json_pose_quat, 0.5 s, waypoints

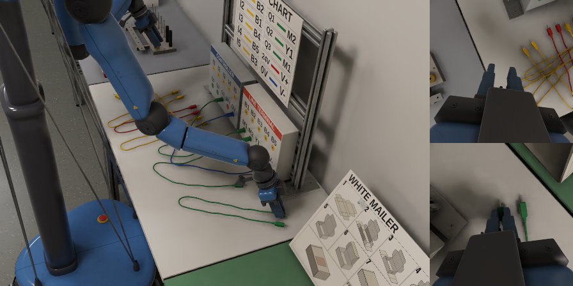R 544 -496 20, 34 -24 -91, -57 -82 0, 11. L 425 367 176, 43 -26 -87, -52 -85 0, 26. Base. Camera -98 -1372 1182, 32 69 -65, 92 -38 5
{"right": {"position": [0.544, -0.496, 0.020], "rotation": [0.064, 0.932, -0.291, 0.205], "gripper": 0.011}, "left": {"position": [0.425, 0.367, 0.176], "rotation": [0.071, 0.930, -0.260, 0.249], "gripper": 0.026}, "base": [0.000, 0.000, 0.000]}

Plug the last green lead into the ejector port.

{"right": {"position": [0.521, -0.434, 0.074], "rotation": [0.047, 0.952, -0.217, 0.209], "gripper": 0.000}, "left": {"position": [0.425, 0.368, 0.176]}}
